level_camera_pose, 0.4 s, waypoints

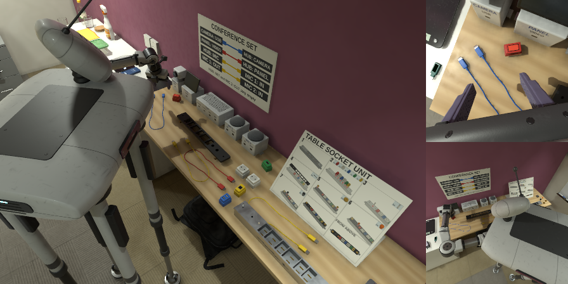R -285 872 1399, 9 94 32, 96 1 -29, 74. Base. Camera 1007, 0 68 73, 100 0 0
R429718600509594532596501471074 B500500500

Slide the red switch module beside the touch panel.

R445732612510594532595501468056
